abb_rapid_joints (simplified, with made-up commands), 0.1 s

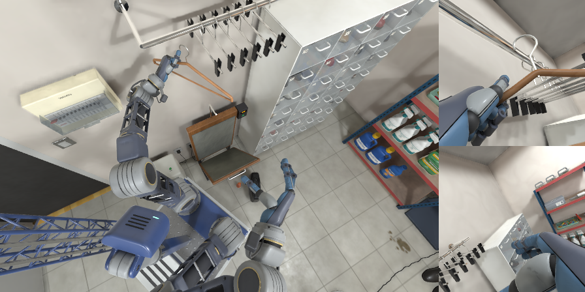R joints 10 -48 -13 103 47 60 37, 367 -100 1578, 50 85 -16, 87 -50 4, 81, tips 13 -10 103, 18 89 104, 3 90 105, -11 90 102. L joints -8 -10 -59 113 -71 -62 92, 576 367 1449, 87 -40 -29, -44 -38 -81, 0, tips 45 -84 66, 19 -39 47, 4 -38 45, -10 -36 40. Torso joints 575. Camera 215 -95 2008, 29 25 -92, 63 -78 -1
T_ROB_R: MoveAbsJ [10.2,-47.5,-12.5,102.7,47.0,59.9,37.5], v10, fine, tool0;
T_ROB_R: g_MoveTo 80.6;
T_ROB_R: Set_thumb [12.5,-10.3,103.3];
T_ROB_R: Set_index [17.8,89.0,104.3];
T_ROB_R: Set_middle [3.3,89.6,105.3];
T_ROB_R: Set_ring [-10.6,89.9,102.2];
T_ROB_L: MoveAbsJ [-8.1,-9.9,-59.4,112.9,-70.5,-62.1,91.6], v10, fine, tool0;
T_ROB_L: g_MoveTo 0.0;
T_ROB_L: Set_thumb [45.4,-84.2,65.6];
T_ROB_L: Set_index [19.0,-39.1,47.3];
T_ROB_L: Set_middle [4.0,-37.7,44.8];
T_ROB_L: Set_ring [-10.0,-35.7,39.7];
Set_torso [574.9];

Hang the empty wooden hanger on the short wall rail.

T_ROB_L: MoveAbsJ [-8.3,-7.9,-61.5,108.3,-72.3,-65.0,96.1], v200, fine, tool0;
T_ROB_L: Set_thumb [45.6,-83.9,65.9];
T_ROB_L: Set_index [19.2,-41.2,46.4];
T_ROB_L: Set_middle [4.0,-39.4,44.2];
T_ROB_L: Set_ring [-10.2,-37.8,38.6];
